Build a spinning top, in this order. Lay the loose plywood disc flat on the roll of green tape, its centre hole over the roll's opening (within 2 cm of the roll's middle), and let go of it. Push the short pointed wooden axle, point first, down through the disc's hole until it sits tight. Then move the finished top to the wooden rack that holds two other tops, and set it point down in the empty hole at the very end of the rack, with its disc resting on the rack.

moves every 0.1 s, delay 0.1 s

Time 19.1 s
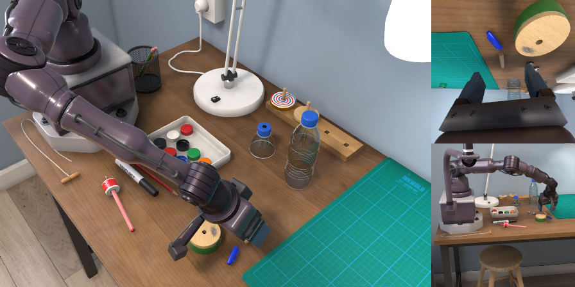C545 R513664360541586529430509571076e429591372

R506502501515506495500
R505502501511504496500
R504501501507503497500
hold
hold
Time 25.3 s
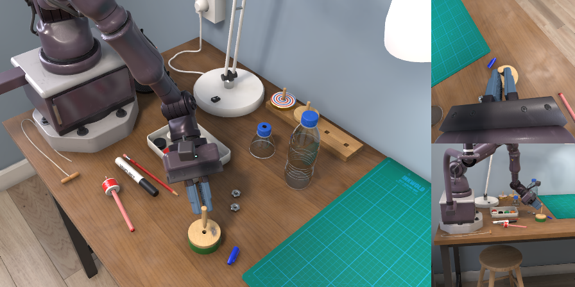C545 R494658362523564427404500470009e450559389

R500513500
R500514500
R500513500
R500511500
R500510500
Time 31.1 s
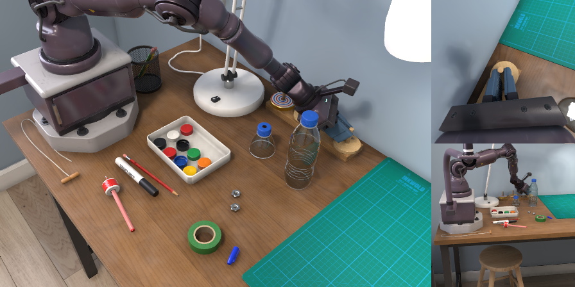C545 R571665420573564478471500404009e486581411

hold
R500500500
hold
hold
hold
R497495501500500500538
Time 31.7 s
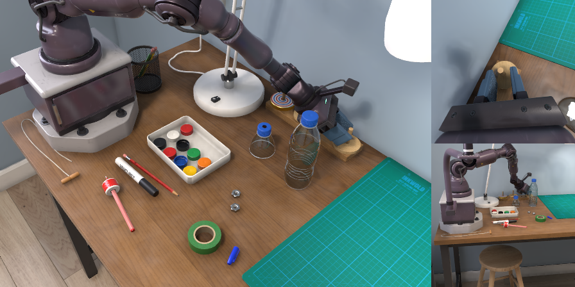C545 R571665420573564478471500404028e486581411

R493489503
R488481506
R485473508
R485469510
R486470510
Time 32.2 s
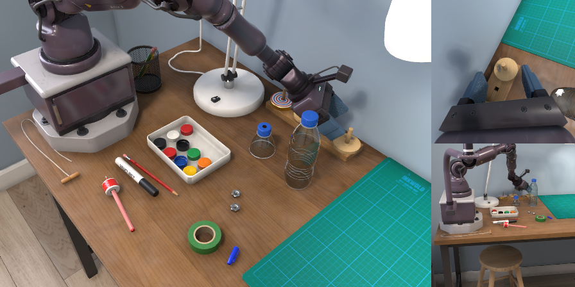C545 R565655423574564478471500404066e481569410

R490477508
R494486505
R498494503
R500498501
hold
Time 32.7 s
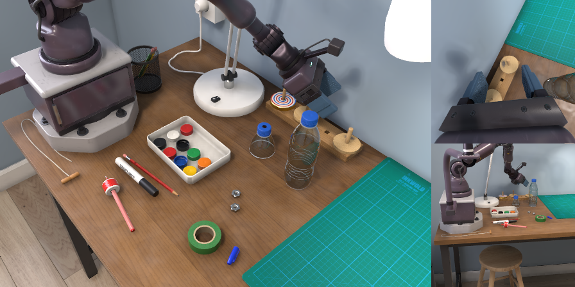C545 R561646426573564478471500404066e478563412

hold
hold
hold
hold
hold
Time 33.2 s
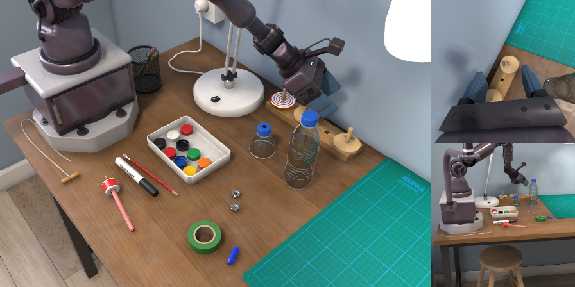C545 R561646426573564478471500404066e478562412

hold
hold
hold
hold
hold
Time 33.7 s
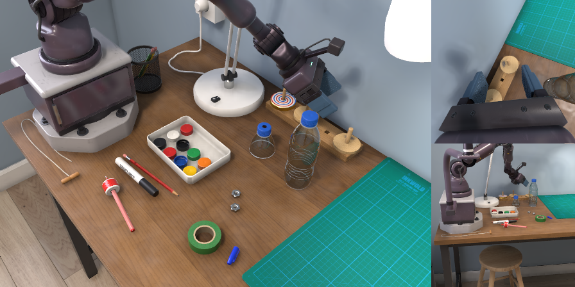C545 R561646426573564478471500404066e478562412

done
